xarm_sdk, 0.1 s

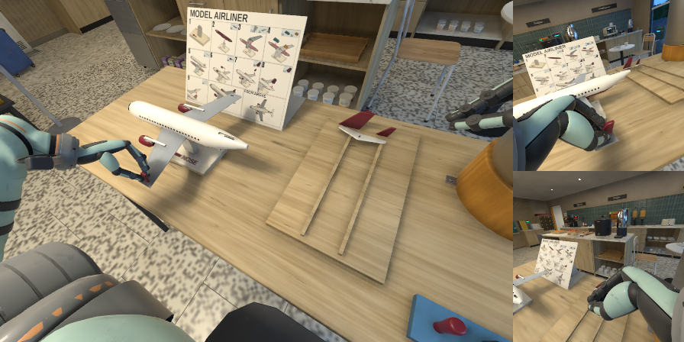R 466 -39 276, -14 73 -67, 98 18 0, 0, tips 11 34 103, 18 40 105, 3 41 105. L 258 429 132, 4 -50 -86, -100 -9 1, 0, tips 13 -31 104, 19 -42 105, 3 -44 105. Base. Head 32 42. Camera 167 45 471, 48 39 -78, 52 -85 -11
right.set_servo_cartesian([466.3, -38.7, 275.7, -179.8, -48.0, 100.2])
right.set_gripper_position(0)
right.move_thumb(11.4, 33.8, 103.4)
right.move_index(18.3, 40.3, 104.8)
right.move_middle(3.2, 40.6, 104.5)
left.set_servo_cartesian([257.9, 428.6, 131.6, 179.6, -30.4, -84.8])
left.set_gripper_position(0)
left.move_thumb(13.0, -31.5, 103.6)
left.move_index(18.6, -42.4, 105.0)
left.move_middle(3.1, -44.4, 105.3)
base.move(0.0, 0.0, 0.0)
head.move(32.0, 42.0)

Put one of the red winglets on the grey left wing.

right.set_servo_cartesian([466.2, -38.1, 276.4, -179.9, -47.9, 100.3])
right.move_thumb(12.4, 36.6, 103.0)
right.move_index(18.9, 41.1, 104.8)
right.move_middle(3.9, 40.4, 104.5)
left.set_servo_cartesian([258.0, 427.7, 134.9, 179.7, -30.4, -84.8])
left.move_thumb(15.9, -55.7, 92.0)
left.move_index(16.2, -26.1, 96.3)
left.move_middle(4.1, -35.4, 100.2)
head.move(31.8, 42.0)
